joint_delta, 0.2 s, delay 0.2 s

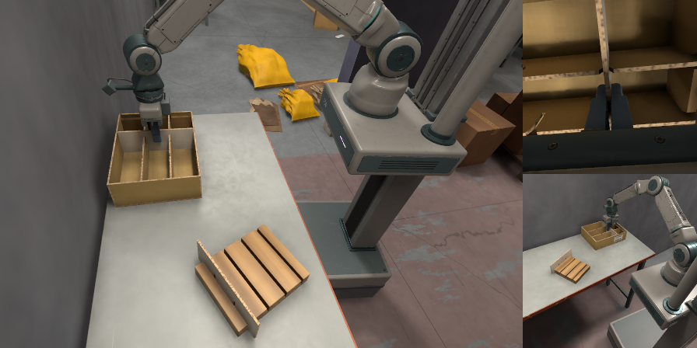R joints 6 58 21 77 -24 50 14, 675 74 64, 0 0 -100, 14 -99 0, 3. Torso joints 566. Base. Camera 500 728 576, -14 -70 -70, -99 9 11

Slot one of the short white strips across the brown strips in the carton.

R497514495496498489501527
